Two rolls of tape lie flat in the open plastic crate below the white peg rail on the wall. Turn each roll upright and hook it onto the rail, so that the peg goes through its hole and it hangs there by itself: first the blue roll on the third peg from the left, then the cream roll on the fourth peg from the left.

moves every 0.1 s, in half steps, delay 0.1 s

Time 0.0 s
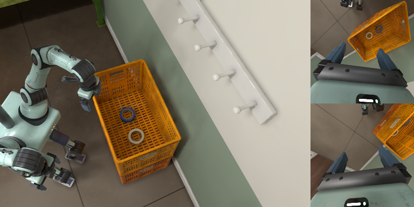C565 R416768296500600500534500594094e350743310 L448768377500600500534500594094e396747415

hold
L506512500
L514528499500500500494
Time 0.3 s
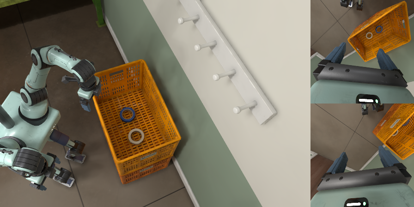C565 R416768296500600500534500594094e350743310 L448769377500600500534500594094e396747415

L528556500
L538580499500500500495
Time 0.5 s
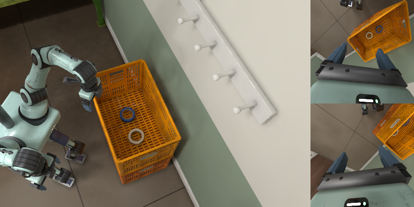C565 R416768296500600500534500594094e350743310 L451774377500600500534500594083e396747416

L550602502500502500500
L556614506500504500496
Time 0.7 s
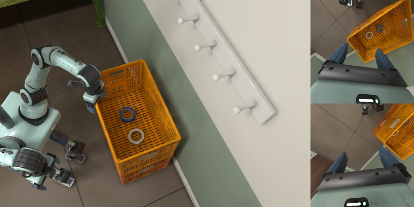C565 R416768296500600500534500594094e350743310 L454780377500600500534500594083e396747417

L557622510500508500500
L555624512500508500495
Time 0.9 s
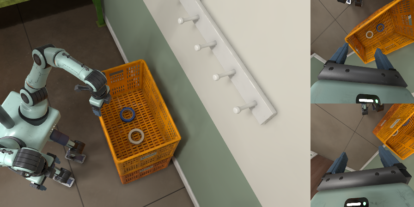C565 R416768296500600500534500594094e350743310 L459791377500600500536500593079e398748417

L553626516500510500500
L553626518500510500495
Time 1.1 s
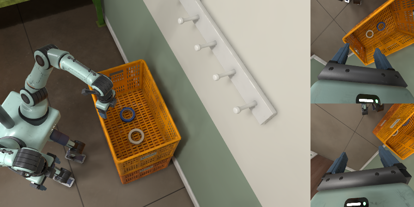C565 R416768296500600500534500594094e350743310 L465804379499600500539500592069e400749417

L552626522498510498500
L550626526498510498496
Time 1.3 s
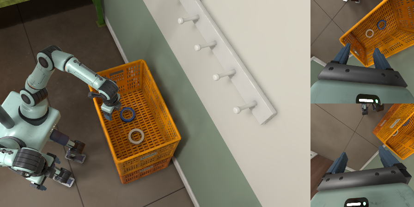C565 R416768296500600500534500594094e350743310 L469815381500600500542500591065e403751416

L546626530500510498500
L544628533500510500495
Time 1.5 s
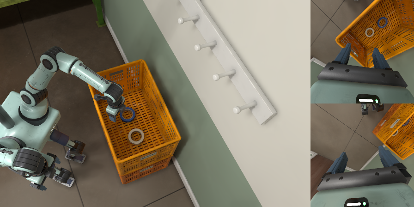C565 R416768296500600500534500594094e350743310 L473826383500600500545500590060e406753416

L541628535500510500500
L539626537500508500496
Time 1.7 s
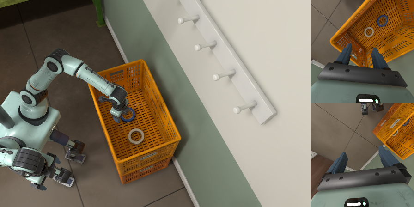C565 R416768296500600500534500594094e350743310 L476835386500600500547500588060e410756415

L535626541498510498500
L533626543498510496495
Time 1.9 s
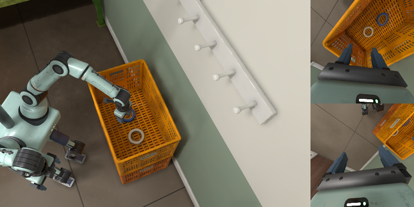C565 R416768296500600500534500594094e350743310 L479846389500600500549500587056e415759414

L529626546496510494500
L527628546495510492495
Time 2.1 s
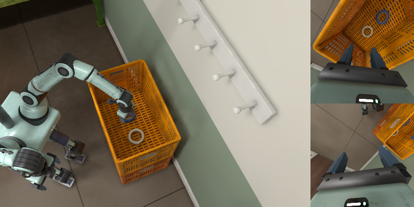C565 R416768296500600500534500594094e350743310 L482857393501600499552500586051e419763415

L522626548495508492500
L518628550495510492500
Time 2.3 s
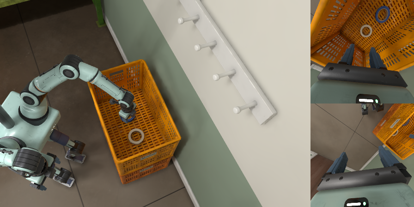C565 R416768296500600500534500594094e350743310 L484870398504600497555501584046e422767416

L514626551495510492500
L510626553495510490500
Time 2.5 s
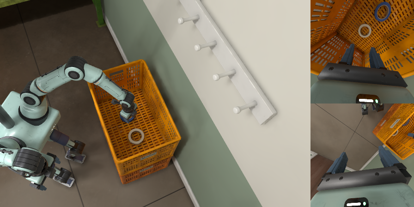C565 R416768296500600500534500594094e350743310 L485879401505600496557500582046e426772418

L506626553495508490500
L500626554495506490500
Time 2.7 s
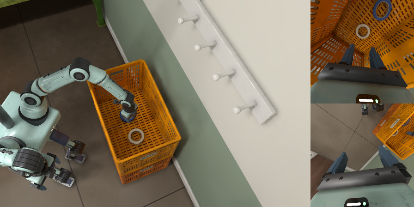C565 R416768296500600500534500594094e350743310 L486890406508599494559500581046e430778420

L494626556493502491500
L488624555493500491500
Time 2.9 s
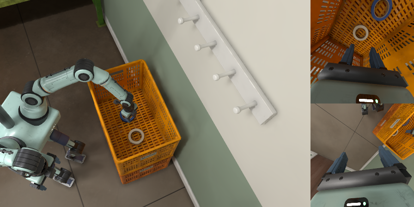C565 R416768296500600500534500594094e350743310 L486901411511599492560500580046e433784424

L482624555493500491500
L478622554495500490500
